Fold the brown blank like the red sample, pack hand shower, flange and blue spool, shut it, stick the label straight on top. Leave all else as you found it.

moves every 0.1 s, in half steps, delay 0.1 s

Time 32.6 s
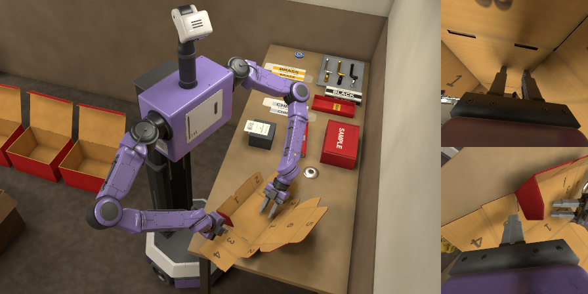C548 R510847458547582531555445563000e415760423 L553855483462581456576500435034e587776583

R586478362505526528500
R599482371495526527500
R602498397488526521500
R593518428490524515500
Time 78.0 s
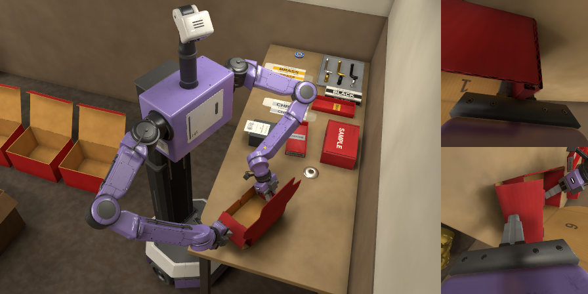C548 R514839453548572550550431552000e414759423 L563854496537586465568500573013e590762568

R513498505496498504540
R525500511493498509540
R536502516485500512529
R545506524476500519500e562496481
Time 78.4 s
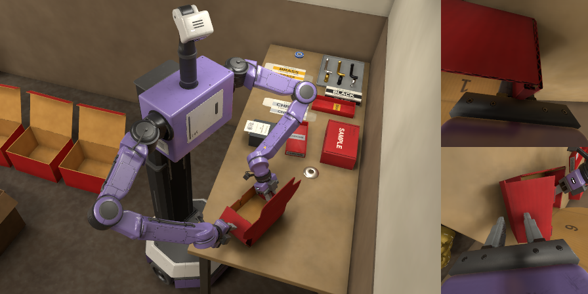C548 R516839454546574549551433554053e416759423 L563854496537586465568500573013e590762568

R549504527462502524500e585494481
R549506531448502525500
R549508527436506523500
R542522516425510518500
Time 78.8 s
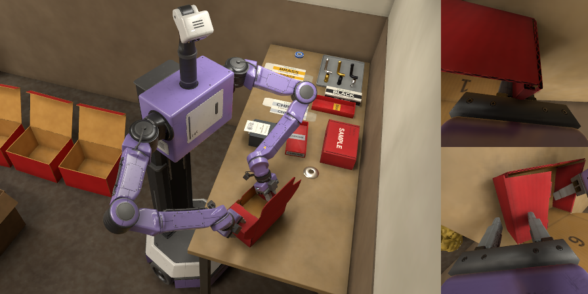C548 R523840459535589530559454567056e429758420 L563854496537586466568500573013e590762568

R532538501421514512500
R517552486420518500500e614530518
R502558480424518488500
R487550475442512480500
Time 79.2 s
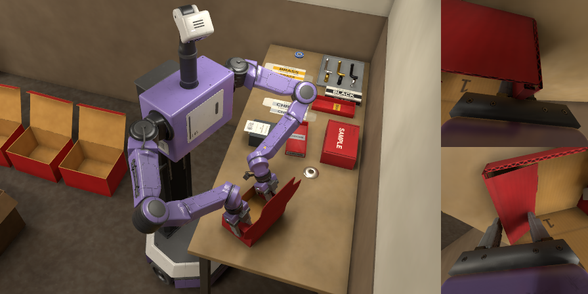C548 R528846460530594485566491574056e450757420 L563854496537586466568500573013e590762568

R479536476460506478500
R482520480478502484500
hold
hold
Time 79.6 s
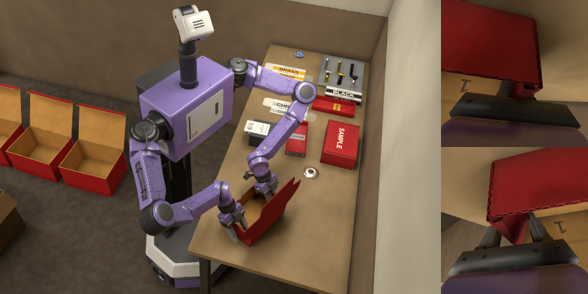C548 R526851456540584463569500573056e455765422 L563854496537586466568500573013e590762568

hold
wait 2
R500504498500500502460
R500504498500500500460
R500504498500500500460
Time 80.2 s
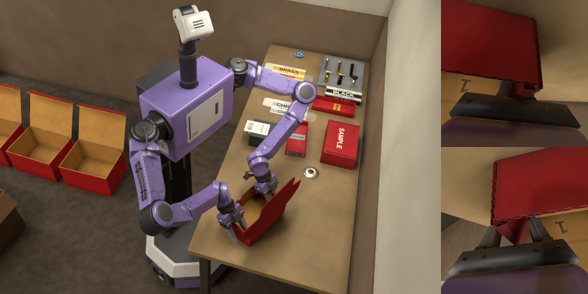C548 R525851456540584462569500573052e454765422 L563854496537586465568500573013e590762568

R497504490500502502472
hold
hold
hold
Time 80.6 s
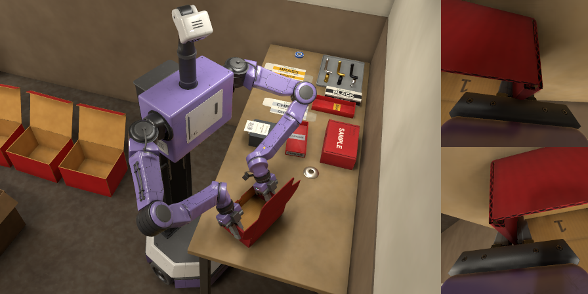C548 R525851456541584464569498572016e453765422 L562854496537586465568500573013e590762567

R502508500
hold
R502508500498500502500
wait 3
R502506500
R502504500
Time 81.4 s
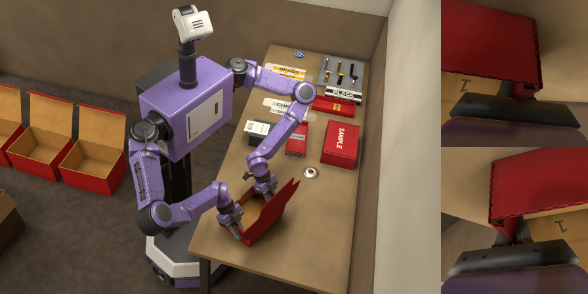C548 R525851456540584463569499572015e454765422 L562854496537586465568500573013e590762567

R502502500
R502500500
R502498500
hold
hold
